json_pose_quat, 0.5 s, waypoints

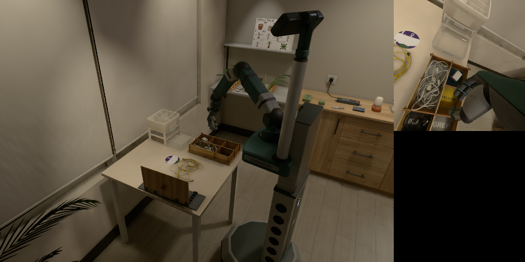R 540 -204 188, -50 17 -85, 80 -29 -53, 25, tips 15 27 124, 24 66 126, 6 67 125. Base. Camera -329 1239 1151, 50 -70 -51, -82 -58 0
{"arm": {"position": [0.540, -0.204, 0.188], "rotation": [0.222, -0.787, -0.553, 0.160], "gripper": 0.025, "thumb": [0.015, 0.027, 0.124], "index": [0.024, 0.066, 0.126], "middle": [0.006, 0.067, 0.125]}, "base": [0.000, 0.000, 0.000]}

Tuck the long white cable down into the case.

{"arm": {"position": [0.572, -0.176, 0.165], "rotation": [0.165, -0.403, -0.853, 0.288], "gripper": 0.000, "thumb": [0.017, 0.046, 0.119], "index": [0.023, 0.056, 0.122], "middle": [0.006, 0.058, 0.122]}}
